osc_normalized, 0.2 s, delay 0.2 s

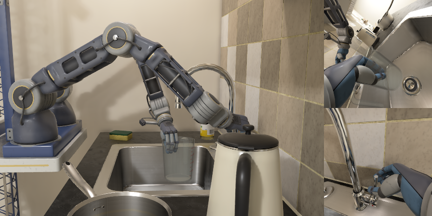R 879 -169 307, 14 76 -64, 99 -11 9, 24, tips 12 21 104, 18 58 106, 3 58 105, -10 59 102. L 659 -50 204, 8 -30 -95, -24 92 -31, 0, tips 15 -35 104, 18 -46 105, 5 -42 104, -11 -42 102. Camera 591 -1187 546, 4 99 -16, 100 -4 0

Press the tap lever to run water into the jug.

[-0.029, 0.003, -0.004, 0.000, 0.000, 0.000, 0.40, 0.000, 0.000, 0.000, 0.000, 0.000, 0.000, 0.000, 0.000, 0.000, 0.000, 0.000, 0.000, 0.000, 0.000, 0.000, 0.000, 0.000, 0.000, 1.00, 0.000, 0.000, 0.000, 0.000, 0.000, 0.000, 0.000, 0.000, 0.000, 0.000, 0.000, 0.000]
